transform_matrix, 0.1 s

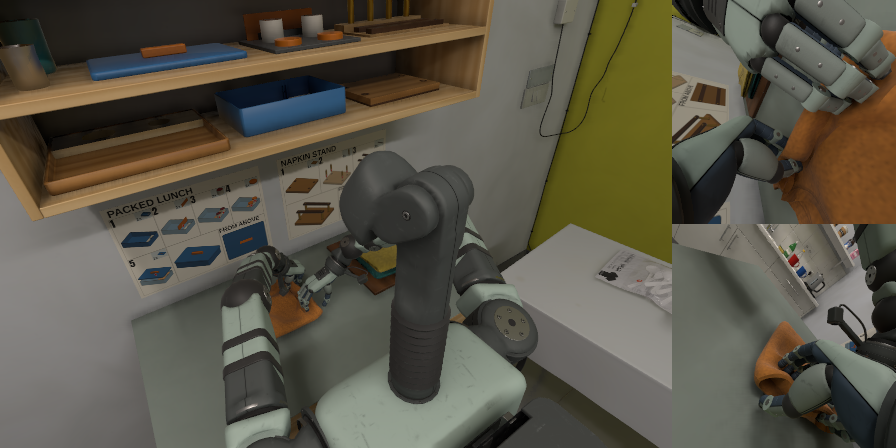R 536 -86 27, 1 21 -98, 9 97 21, 43, tips 12 12 104, 17 67 105, 3 67 106, -11 67 102. L 655 -70 25, 29 11 -95, -17 98 6, 2, tips 12 -27 105, 23 -41 105, 1 -41 107, -11 -38 103. Base. Camera -153 220 800, 72 -41 -55, -53 -85 -6
right matrix: -0.996 0.093 0.012 0.536 0.094 0.973 0.212 -0.086 0.008 0.212 -0.977 0.027; gripper: 0.043; thumb: 0.012 0.012 0.104; index: 0.017 0.067 0.105; middle: 0.003 0.067 0.106; ring: -0.011 0.067 0.102
left matrix: -0.941 -0.175 0.288 0.655 -0.149 0.983 0.110 -0.070 -0.302 0.061 -0.951 0.025; gripper: 0.002; thumb: 0.012 -0.027 0.105; index: 0.023 -0.041 0.105; middle: 0.001 -0.041 0.107; ring: -0.011 -0.038 0.103
base: 0.000 0.000 0.000

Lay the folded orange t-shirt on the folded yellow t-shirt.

right matrix: -0.996 0.093 0.013 0.536 0.093 0.969 0.230 -0.087 0.009 0.230 -0.973 0.027; middle: 0.003 0.067 0.105
left matrix: -0.942 -0.175 0.288 0.656 -0.149 0.983 0.110 -0.070 -0.302 0.060 -0.951 0.025; gripper: 0.000; thumb: 0.015 -0.053 0.095; index: 0.017 -0.030 0.100; middle: 0.004 -0.032 0.102; ring: -0.010 -0.038 0.102
